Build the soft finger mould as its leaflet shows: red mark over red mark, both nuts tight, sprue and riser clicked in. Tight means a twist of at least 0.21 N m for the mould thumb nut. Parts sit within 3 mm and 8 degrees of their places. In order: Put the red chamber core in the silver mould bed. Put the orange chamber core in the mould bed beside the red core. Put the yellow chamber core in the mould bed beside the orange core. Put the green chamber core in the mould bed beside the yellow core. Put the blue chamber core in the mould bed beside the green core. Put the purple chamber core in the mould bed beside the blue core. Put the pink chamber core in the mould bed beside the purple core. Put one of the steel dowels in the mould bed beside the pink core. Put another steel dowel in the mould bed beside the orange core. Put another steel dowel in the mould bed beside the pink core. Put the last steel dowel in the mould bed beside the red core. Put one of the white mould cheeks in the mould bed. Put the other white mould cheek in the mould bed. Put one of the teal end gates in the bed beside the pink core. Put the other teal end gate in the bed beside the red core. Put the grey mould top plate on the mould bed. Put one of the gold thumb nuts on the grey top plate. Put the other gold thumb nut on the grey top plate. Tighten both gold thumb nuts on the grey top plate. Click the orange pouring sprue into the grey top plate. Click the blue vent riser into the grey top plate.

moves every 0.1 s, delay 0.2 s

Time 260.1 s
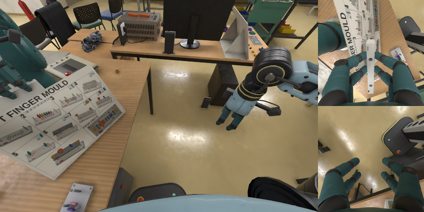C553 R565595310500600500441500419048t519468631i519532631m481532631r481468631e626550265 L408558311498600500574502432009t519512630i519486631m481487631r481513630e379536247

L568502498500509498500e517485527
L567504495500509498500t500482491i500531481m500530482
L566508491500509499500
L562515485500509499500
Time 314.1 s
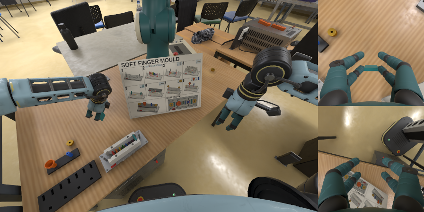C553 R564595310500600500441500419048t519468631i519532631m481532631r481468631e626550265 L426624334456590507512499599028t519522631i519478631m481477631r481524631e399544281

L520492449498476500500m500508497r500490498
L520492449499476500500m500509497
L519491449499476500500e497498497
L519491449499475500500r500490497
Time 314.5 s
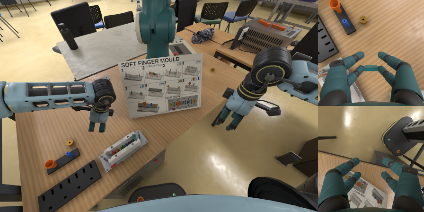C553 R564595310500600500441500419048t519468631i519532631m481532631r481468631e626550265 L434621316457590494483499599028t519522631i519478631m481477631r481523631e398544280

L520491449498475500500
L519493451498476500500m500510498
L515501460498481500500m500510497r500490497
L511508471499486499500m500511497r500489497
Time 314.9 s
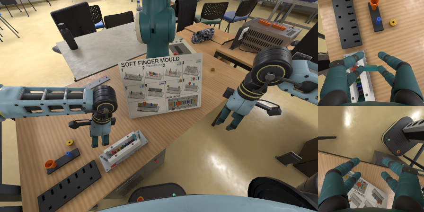C553 R564595310500600500441500419048t519468631i519532631m481532631r481468631e626550265 L441618298460590482455499589028t519522631i519478631m481476631r481523631e397544278

L506508483499492499500
hold
L500501497m500512497
hold
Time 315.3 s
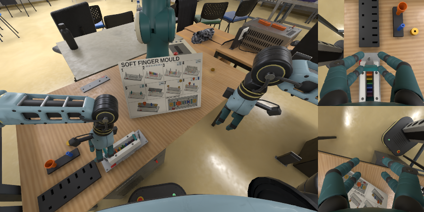C553 R564595310500600500441500419048t519468631i519532631m481532631r481468631e626550265 L446619286465590474439499579028t519522631i519478631m481476631r481523631e396546278

hold
L500501499
L500503499m500513497r500488497
L500504499
L500503499
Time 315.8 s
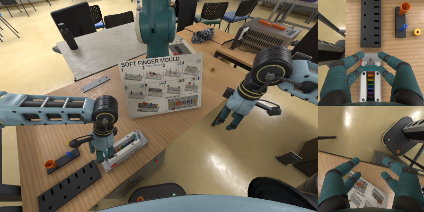C553 R564595310500600500441500419048t519468631i519532631m481532631r481468631e626550265 L446619286466590473438500579028t519522631i519478631m481476631r481523631e396546278

L500502499
L500502499m500513496r500487496
L499502499
L499502499m500514496
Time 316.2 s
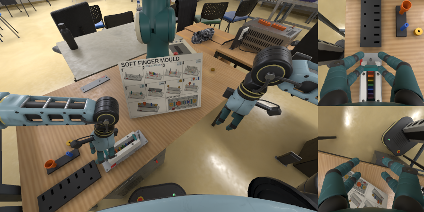C553 R564595310500600500441500419048t519468631i519532631m481532631r481468631e626550265 L446621286466590473438500579028t519522631i519478631m481477631r481523631e396547278

L499502499501500500500
L500504499
L500505499r500486496
L500506499
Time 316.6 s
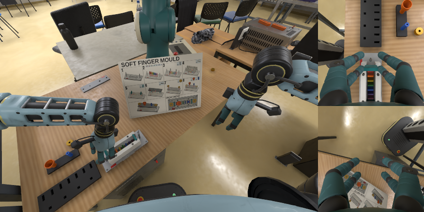C553 R564595310500600500441500419048t519468631i519532631m481532631r481468631e626550265 L446621286466590473438500579028t519522631i519478631m481477631r481523631e396547278

L500506499m500515496
L500506499
L499506499
L499506499m500515495r500485495
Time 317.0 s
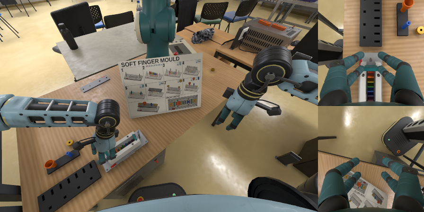C553 R564595310500600500441500419048t519468631i519532631m481532631r481468631e626550265 L446624286465590473438500579028t519522631i519478631m481477631r481523631e396548279

L499507499
L500507499
L500505499
hold
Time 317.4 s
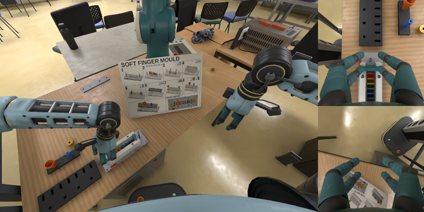C553 R564595310500600500441500419048t519468631i519532631m481532631r481468631e626550265 L446626286465590473438500579028t519522631i519478631m481477631r481523631e397549279

Lr500484495
Lm500516495
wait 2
Lt500510500i500490500m500505497r500494497
Lm500503497r500496497
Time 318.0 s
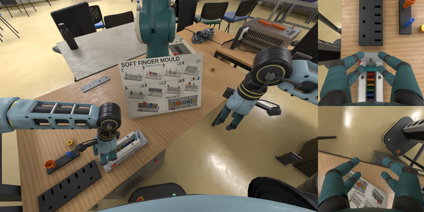C553 R564595310500600500441500419048t519468631i519532631m481532631r481468631e626550265 L446627286466590473438500579028t519522631i519478631m481477631r481523631e397550279

Lm500502497r500497497
Lm500501498r500499498
Lm500500499r500500499
Lm500498500r500502500
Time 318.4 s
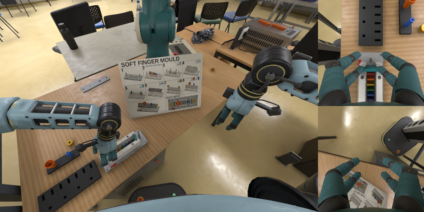C553 R564595310500600500441500419048t519468631i519532631m481532631r481468631e626550265 L446627286465590473438500579047t519532631i519469631m481476629r481524629e397550279

Lm500497500r500503500
Lm500496501r500504501
Lm500495502r500506502
Lm500495502
hold
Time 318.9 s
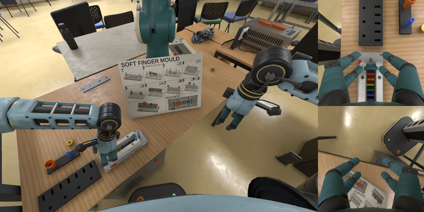C553 R564595310500600500441500419048t519468631i519532631m481532631r481468631e626550265 L446627286465590473438500579048t519532631i519468631m481472630r481527630e397550279

Lr500502500
R499493499 L499494499
R498481498 L498484500
R497471497 L489477504500503501500t500488500i500512500m500512500r500488500
R497466497 L475475511501508502500r500488500e487483486
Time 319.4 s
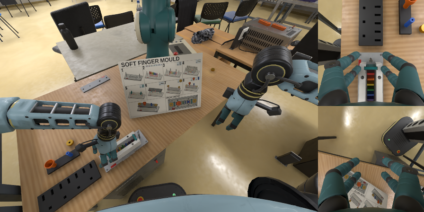C553 R564594310500600500441500419048t519468631i519532631m481532631r481468631e626550265 L446627286465590473438500579048t519532631i519468631m481468631r481532631e397550279

R497472497 L461478518501512503500t500487500i500512500m500513500r500488500e484483481
R498483498 L451482523501515504500t500494500i500506500m500506500r500495500
L447485526502516505500t500495500i500505500m500506500r500495500
L445486527502517506500t500498499i500502499m500502499r500499499
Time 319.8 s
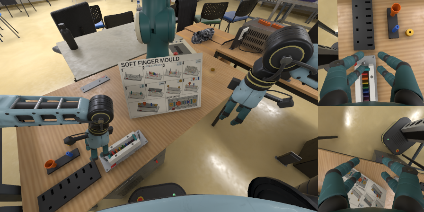C553 R564584309500600501441501419048t519468631i519532631m481532631r481468631e625549268 L439619289462590477445498583025t519520631i519479631m481479631r481521631e392544274

L444486527502517506500t500494498i500509497m500509497r500492497
L444486526502517506500t500499500i500502500m500502500r500497500
L444486526503517506500t500496499i500506499m500506498r500494499
L444486526503517507500t500493497i500510496m500511495r500490496
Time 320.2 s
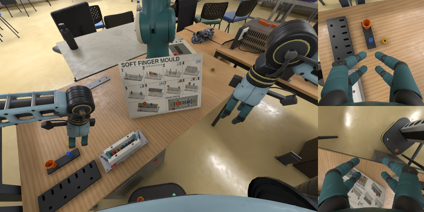C553 R563582309500600500441500419048t519468631i519532631m481532631r481468631e625549268 L419614299454588487463494593015t519515631i519484630m481485631r481517630e385542264

L444486526503517507500t500501500i500498501m500498501r500501501e489498474
L444486527502517506500
L443486527503517506500t500505502
L443486526503517506500i500497501
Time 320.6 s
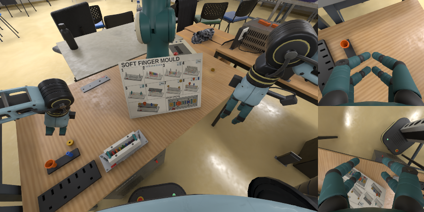C553 R563582309500600500441500419048t519468631i519532631m481532631r481468631e625549268 L399609309447585500483490598002t519510629i519491628m481493628r481509628e380542254

L443486526503517506500
L444486526503517506500
L444486527503517506500
L444486527503518507500
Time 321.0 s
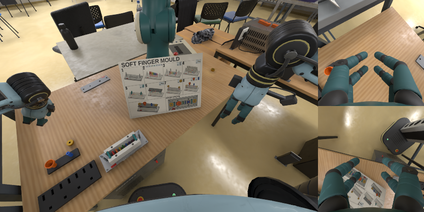C553 R563582309500600500441500419048t519468631i519532631m481532631r481468631e625549268 L379604319444582513504487599013t519515631i519485631m481486631r481514631e377543245

L443486527503518506500
L443486526503518506500
L443485526503517506500
L444485526503517506500
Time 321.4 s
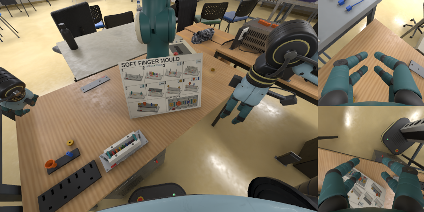C553 R563582309500600500441500419048t519468631i519532631m481532631r481468631e625549268 L359599330443578527526486596013t519515631i519485631m481485631r481515631e376544241

L444485527503517506500
L444486526503517506500
L446486526503517506500
L449486524503516506500
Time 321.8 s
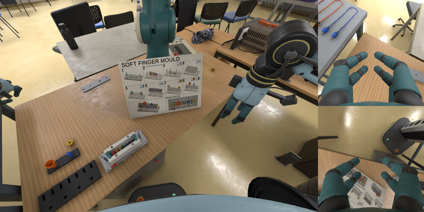C553 R563582309500600500441500419048t519468631i519532631m481532631r481468631e625549268 L339595340446574540545486588013t519515631i519485631m481485631r481515631e376544242

L460488518503512505500
L477492510
hold
hold
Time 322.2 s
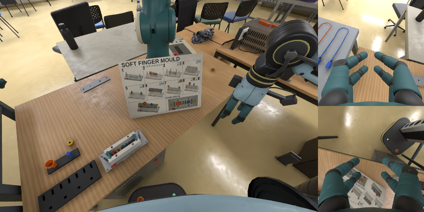C553 R564582309500600501441500419048t519468631i519532631m481532631r481468631e625549268 L321590349450570551562487577013t519515631i519485631m481485631r481515631e379544250

L501498499501500501500
hold
hold
hold
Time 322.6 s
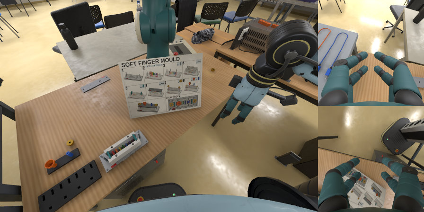C553 R564582309500600500441500419048t519468631i519532631m481532631r481468631e625549268 L318589350450568553564487576013t519515631i519485631m481485631r481515631e379544251

hold
R501500499
R502500499
L502499498
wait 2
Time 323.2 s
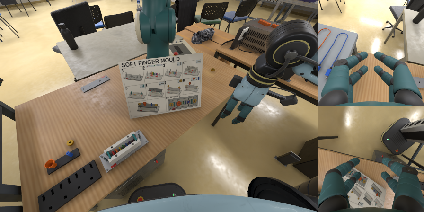C553 R564582309500600500441500419048t519468631i519532631m481532631r481468631e625549268 L318589350450568554564487576013t519515631i519485631m481485631r481515631e379544251

hold
hold
B502496497
B509486489
B517472478
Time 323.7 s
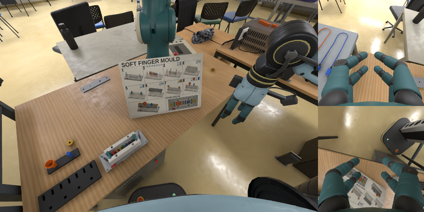C553 R564582309500600500441500419048t519468631i519532631m481532631r481468631e625549268 L319589349450568554564487576013t519515631i519485631m481485631r481515631e379544251

B523462469
B524458466
R503501501 B522462470
B516473479
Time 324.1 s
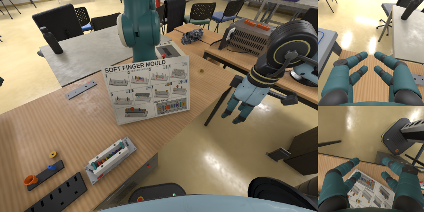C553 R565583309500600500441500419048t519468631i519532631m481532631r481468631e623549268 L320589350450568554564487576013t519515631i519485631m481485631r481515631e377544248

L495501494 B508487489
R494496494500500499500 B507491492
R495497496 B514483485
L502500502 B522471474
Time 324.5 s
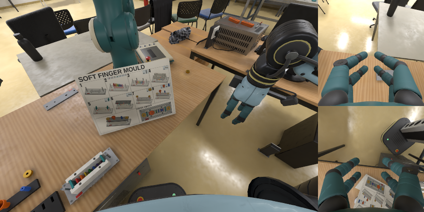C553 R563583308500600500441500419048t519468631i519532631m481532631r481468631e623549267 L318589349450568553564487576013t519515631i519485631m481485631r481515631e377544249

R508505507 B528463468
B529462467
B524468473
B515480483
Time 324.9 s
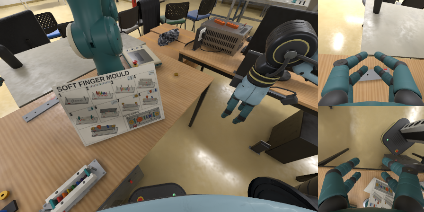C553 R564583309500600500441500419048t519468631i519532631m481532631r481468631e623549267 L319589350450568554564487576013t519515631i519485631m481485631r481515631e377544247

hold
hold
hold
hold
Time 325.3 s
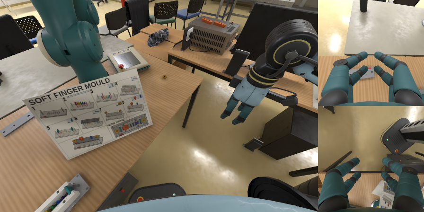C553 R563582308500600500441500419048t519468631i519532631m481532631r481468631e624549268 L318589349450568553564487576013t519515631i519485631m481485631r481515631e378544250

hold
hold
hold
hold
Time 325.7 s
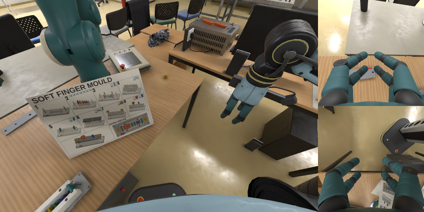C553 R564583309500600500441500419048t519468631i519532631m481532631r481468631e624549268 L319590350450568553564487576013t519515631i519485631m481485631r481515631e379544251

hold
hold
hold
hold
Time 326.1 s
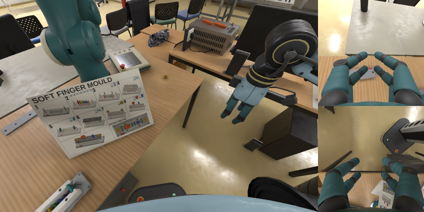C553 R564582309500600500441500419048t519468631i519532631m481532631r481468631e625549269 L319590350450568554564487576013t519515631i519485631m481485631r481515631e379544251

R501501499 L501500499
R501507499e500508501 L501506499e500507501
R501516499e500514500 L501515499e501514502
R500524499e500521500 L501523499e500522501
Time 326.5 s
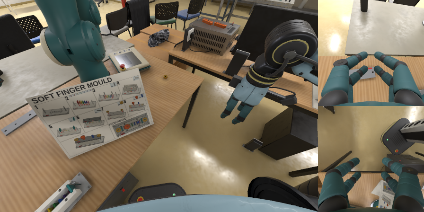C553 R564583309500600500441500419048t519468631i519532631m481532631r481468631e625549269 L319590350450568554564487576013t519515631i519485631m481485631r481515631e379544251

R500525499e500522500 L500525499e501523501
R500524499e500523500 L500523499e501523501
R501520499e500523501 L501520499e500522501
R501514499e499521503 L501513499e501520500
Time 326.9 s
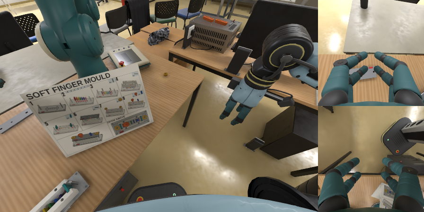C553 R564584309500600500441500419048t519468631i519532631m481532631r481468631e625549268 L319592350450568553564487576013t519515631i519485631m481485631r481515631e379544251

Le501510500
hold
L501498499
hold
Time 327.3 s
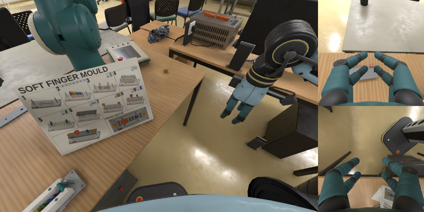C553 R564582309500600500441500419048t519468631i519532631m481532631r481468631e625549269 L319590350450568554564487576013t519515631i519485631m481485631r481515631e379544251

hold
L501514499
L501529499
L501547499
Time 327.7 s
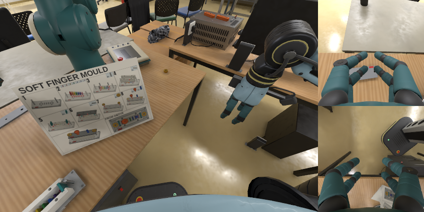C553 R564583309500600500441500419048t519468631i519532631m481532631r481468631e625550269 L319590350450568554564487576013t519515631i519485631m481485631r481515631e379544251

L501556499
L502554499
L502543498
L502525498
